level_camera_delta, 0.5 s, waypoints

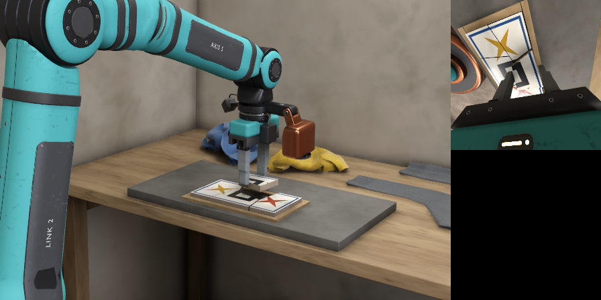R 66 463 1477, 0 100 0, 62 0 78, 51. Camera 532, 1 27 96, 100 -2 0

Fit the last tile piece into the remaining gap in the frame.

R503507499497505502490
